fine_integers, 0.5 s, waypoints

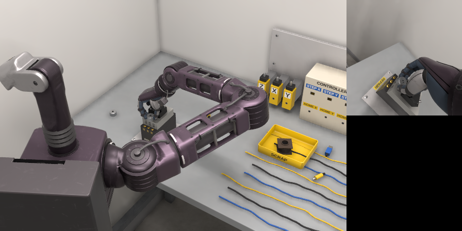R 447 -121 106, 0 0 -100, 38 93 0, 16, tips 10 24 104, 20 52 105, 6 54 105, -8 33 51, -17 33 46. Base. Camera -685 -349 1042, 77 11 -63, 10 -99 -4
44673,-12148,10569,6052,30820,-54,1589,1020,2440,10442,2013,5164,10476,593,5413,10527,-774,3335,5086,-1741,3276,4624,0,0,0

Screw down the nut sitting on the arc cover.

44804,-12237,10624,10398,29670,-19,21,1761,5369,9122,1822,3926,9968,408,3941,9831,-785,3427,4800,-1749,3379,4340,-42,21,7
